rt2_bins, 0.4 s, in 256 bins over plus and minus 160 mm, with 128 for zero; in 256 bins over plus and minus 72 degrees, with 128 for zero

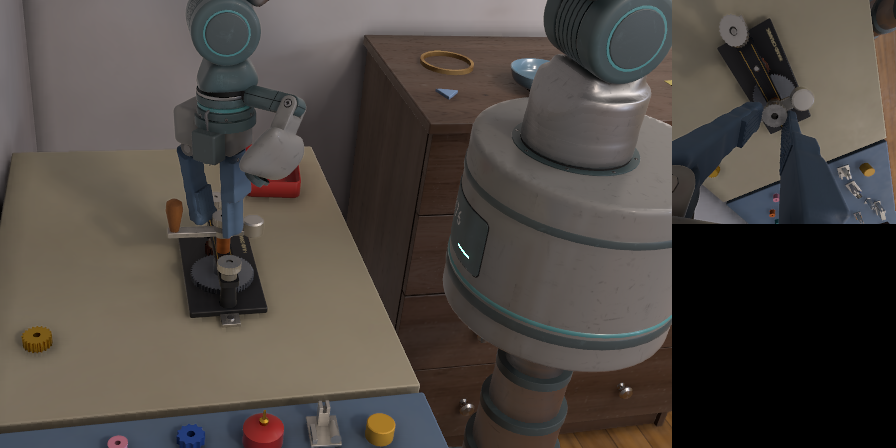R 501 109 100, -6 4 -100, -82 57 7, 27. Base. Camera 523 991 652, -15 -84 -52, -99 11 10

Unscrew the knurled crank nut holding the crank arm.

0 130 130 127 128 128 98 135 128 128 128
